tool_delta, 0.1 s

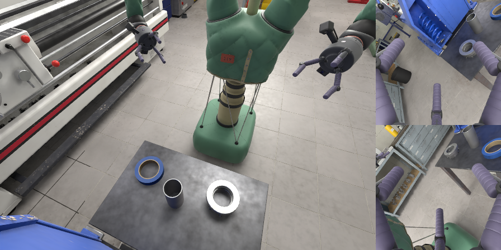R -138 372 670, 44 18 -88, -90 12 -43, 102. L 335 294 389, -74 20 -65, -60 26 76, 102. Camera 661, -2 77 63, 100 2 0

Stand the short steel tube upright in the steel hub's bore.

R471504505500500500501 L471507506500500500500
